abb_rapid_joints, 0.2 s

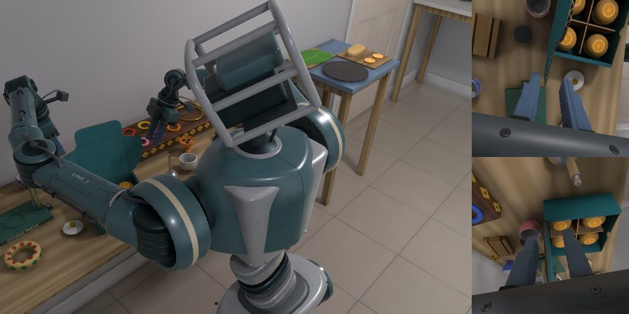R joints 93 33 -100 76 -66 63 -50, 565 -103 175, 5 45 -89, -100 6 -2, 30. L joints 94 20 -89 41 105 -92 -79, 624 175 235, -5 -25 -97, -98 19 0, 24. Torso joints 412. Base. Camera -449 540 980, 57 -57 -59, -69 -72 4
T_ROB_R: MoveAbsJ [92.7,33.2,-99.5,75.8,-66.0,63.2,-50.4], vmax, fine, tool0;
T_ROB_R: g_MoveTo 29.9;
T_ROB_L: MoveAbsJ [94.3,19.9,-88.7,40.8,105.3,-92.1,-79.1], vmax, fine, tool0;
T_ROB_L: g_MoveTo 23.8;
Set_torso [412.4];
Set_base [0.0,0.0,0.0];

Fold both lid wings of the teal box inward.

T_ROB_R: MoveAbsJ [94.3,32.1,-101.5,75.1,-65.0,61.1,-44.5], vmax, fine, tool0;
T_ROB_R: g_MoveTo 28.4;
T_ROB_L: MoveAbsJ [94.5,19.9,-88.6,40.7,105.3,-92.3,-79.0], vmax, fine, tool0;
Set_torso [410.1];
Set_base [0.0,-0.1,0.0];
